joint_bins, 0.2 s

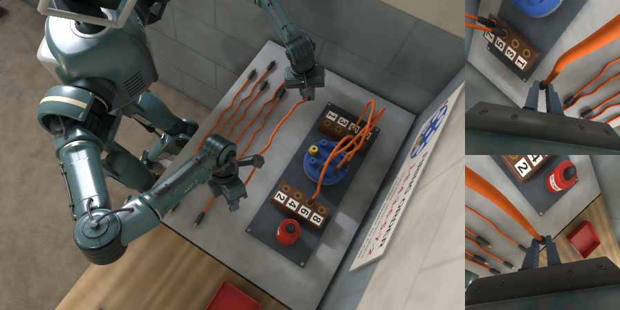R joints 115 56 -113 118 83 -87 17, 440 -281 161, 22 -23 -95, 65 -69 32, 14. L joints 92 26 -95 80 78 -77 -31, 596 125 121, 30 2 -95, -95 -6 -31, 14. Torso joints 330. Base. Camera 481 -600 1139, -6 42 -90, 98 21 3

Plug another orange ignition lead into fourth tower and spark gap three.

124 125 141 126 122 149 163 0 120 135 145 126 139 144 143 1 128 128 128 128
